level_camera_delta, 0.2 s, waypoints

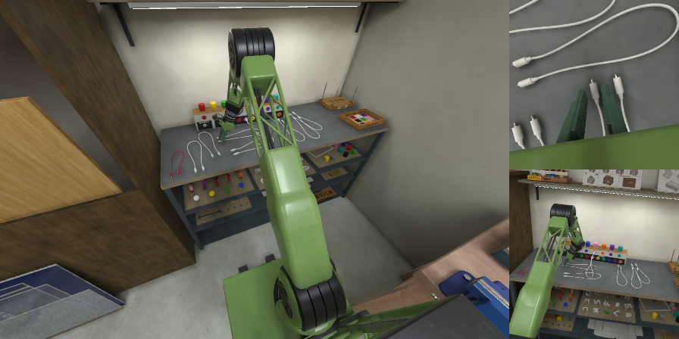R -217 631 902, -43 88 -19, -41 0 91, 24. Base. Camera 647, 0 71 71, 100 0 0

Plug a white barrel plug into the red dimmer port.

R499512499500501500476 B500500500
